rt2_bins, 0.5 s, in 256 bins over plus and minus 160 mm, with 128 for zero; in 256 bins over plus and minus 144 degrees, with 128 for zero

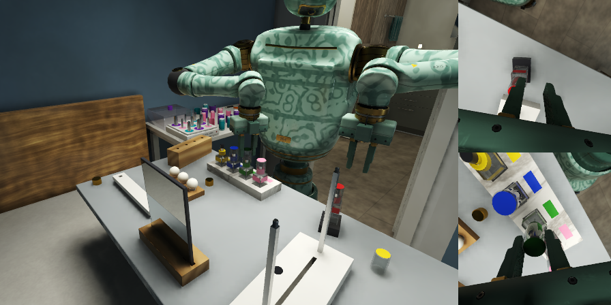R 368 -30 921, 0 0 -100, -81 58 0, 30. L 380 299 979, 1 0 -100, 1 100 0, 28. Base. Camera 1063 380 1275, -75 -52 -41, -58 82 2

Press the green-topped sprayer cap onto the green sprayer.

0 128 128 123 128 128 128 208 128 128 128 128 128 128 191 128 128 128
